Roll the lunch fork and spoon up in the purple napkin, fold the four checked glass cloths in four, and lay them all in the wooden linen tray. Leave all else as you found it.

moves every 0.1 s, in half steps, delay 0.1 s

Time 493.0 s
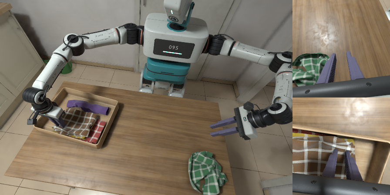C554 R396691338500600501403500525021e422611406 L590659323444582510517500599030e665600382

R493508477
R493508477
R497504484
hold
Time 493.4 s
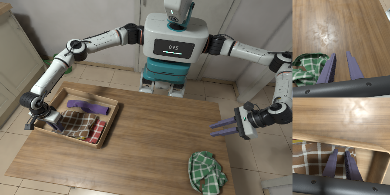C554 R395692333500600501403500525021e426613400 L590659323444582510517500599030e665600382

hold
hold
R501504504
R502504509
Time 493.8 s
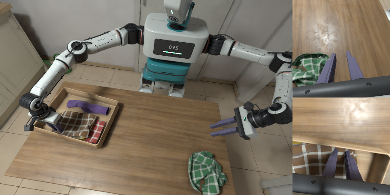C554 R395692333500600500403500525021e425613401 L590659323444582510517500599030e665600382

R503502513
R503502516
R503504516
R503502516
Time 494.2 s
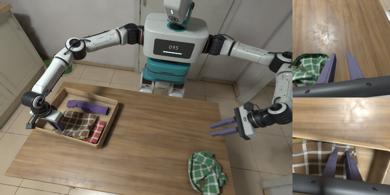C554 R396692336500600500403500525021e423612405 L590659323444582510517500599030e665600382

R503502516
R503500516
R502486512
R502472506
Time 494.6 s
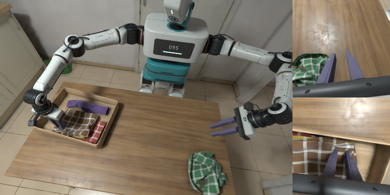C554 R396691339500600500403500525021e420611408 L590659323444582510517500599030e665600382

R507464502
R510464502
R511464504
R517466504
